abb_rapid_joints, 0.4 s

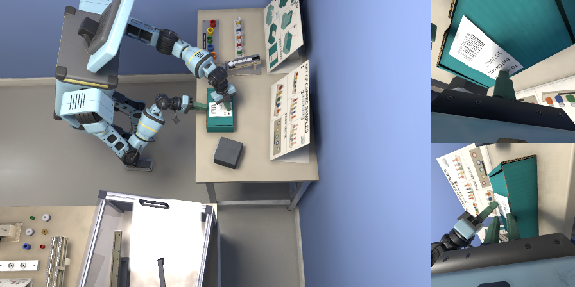R joints 36 16 -42 121 -30 -69 -40, 526 -112 897, 94 -1 -34, -34 3 -94, 16. L joints 96 -13 -63 36 -119 69 161, 648 -115 886, 21 -35 -91, 87 49 2, 0. Torso joints 430. Base. Camera 656 -1003 2686, -4 36 -93, 100 -1 -5
T_ROB_R: MoveAbsJ [35.9,16.4,-42.1,121.3,-29.8,-69.3,-40.1], vmax, fine, tool0;
T_ROB_R: g_MoveTo 16.1;
T_ROB_L: MoveAbsJ [95.9,-12.9,-62.7,35.6,-118.8,69.2,161.2], vmax, fine, tool0;
T_ROB_L: g_MoveTo 0.0;
Set_torso [430.5];
Set_base [0.0,0.0,0.0];

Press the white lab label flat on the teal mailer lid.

T_ROB_R: MoveAbsJ [34.6,24.0,-37.3,132.4,-22.3,-74.0,-43.4], vmax, fine, tool0;
T_ROB_R: g_MoveTo 33.2;
T_ROB_L: MoveAbsJ [96.3,-12.9,-62.7,35.9,-118.6,70.0,161.6], vmax, fine, tool0;
T_ROB_L: g_MoveTo 0.5;
Set_base [0.1,0.0,0.0];
